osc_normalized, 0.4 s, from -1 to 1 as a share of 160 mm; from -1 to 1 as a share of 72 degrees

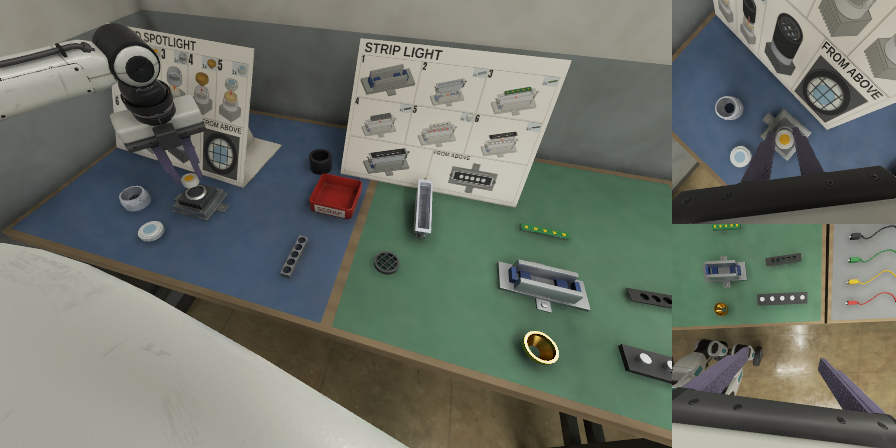R 351 -420 256, 0 0 -100, 0 -100 0, 128. L 416 543 86, 12 21 -97, 87 -50 0, 32. Base. Head 28 50. Camera 138 36 496, 57 30 -77, 47 -88 0

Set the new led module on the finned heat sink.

[0.000, 0.000, 0.000, 0.000, 0.000, 0.000, -1.00, 0.001, 0.004, -0.160, 0.000, 0.000, 0.000, 0.64, 0.000, 0.000, 0.000, 0.000, 0.000]
